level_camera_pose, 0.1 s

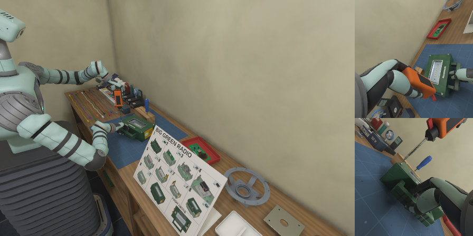R -322 693 951, 26 91 33, 55 -42 72, 14, tips 13 26 104, 18 52 105, 3 53 105. L -360 473 1037, -3 100 -4, -95 -4 -30, 37, tips 5 -16 106, 23 -66 109, 0 -66 112. Base. Camera 738, 2 51 86, 100 -4 0
R419673488526591533555458572014t500500500i500500500m500500500 L410618509497600496405496470037t500500500i500500500m500500500 B500500500

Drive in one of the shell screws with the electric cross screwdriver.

R419673488526591533555458572000t501514496i499489496m500493497 L410619509497600496405496470023t504464490i499513498m501514497
